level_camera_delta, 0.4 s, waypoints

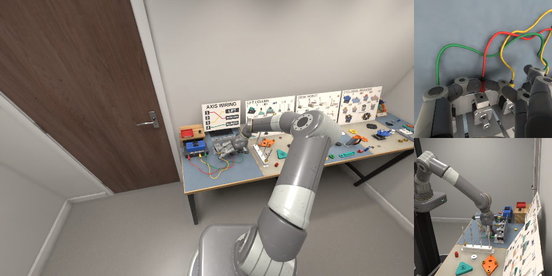R 172 785 620, -35 94 -3, -91 -35 -22, 5, tips 0 -16 157, 30 95 176, 0 13 160, -30 95 176. Camera 1654, 0 71 71, 100 0 0

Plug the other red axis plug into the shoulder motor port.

R500499503500500499495t500514491i500500500m500477485r500500500
